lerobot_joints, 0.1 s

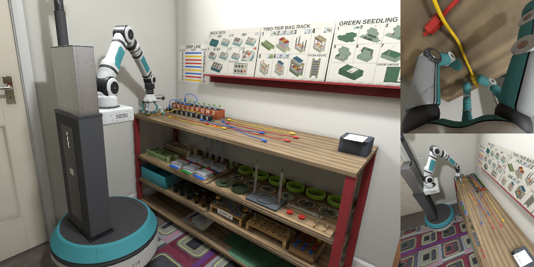R joints -25 29 109 1 42 -152, 519 229 794, -1 0 -100, -100 5 1, 40, tips 0 -28 133, 113 -37 129, 16 22 133, -17 22 132, -113 -37 129. Torso joints 563. Base. Camera -623 -1312 1173, 71 65 -27, 68 -74 2
{"j1.pos": -25.4, "j2.pos": 28.9, "j3.pos": 108.8, "j4.pos": 0.9, "j5.pos": 42.4, "j6.pos": -152.5, "grip.pos": 25, "thumb_x.pos": 0.0, "thumb_y.pos": -27.9, "thumb_z.pos": 132.5, "index_x.pos": 112.7, "index_y.pos": -36.8, "index_z.pos": 129.0, "middle_x.pos": 16.1, "middle_y.pos": 22.4, "middle_z.pos": 132.7, "ring_x.pos": -16.9, "ring_y.pos": 22.3, "ring_z.pos": 132.4, "little_x.pos": -112.6, "little_y.pos": -36.7, "little_z.pos": 129.2, "t1.pos": 562.9, "forward.pos": 0.0, "left.pos": 0.0, "turn_left.pos": 0.0}

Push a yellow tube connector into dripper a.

{"j1.pos": -25.3, "j2.pos": 30.4, "j3.pos": 109.0, "j4.pos": 1.2, "j5.pos": 40.2, "j6.pos": -153.5, "grip.pos": 25, "thumb_x.pos": 0.0, "thumb_y.pos": -27.9, "thumb_z.pos": 132.5, "index_x.pos": 113.3, "index_y.pos": -37.1, "index_z.pos": 129.5, "middle_x.pos": 16.0, "middle_y.pos": 22.4, "middle_z.pos": 132.7, "ring_x.pos": -16.9, "ring_y.pos": 22.2, "ring_z.pos": 132.4, "little_x.pos": -112.8, "little_y.pos": -36.8, "little_z.pos": 128.9, "t1.pos": 562.9, "forward.pos": 0.0, "left.pos": -0.1, "turn_left.pos": 0.0}
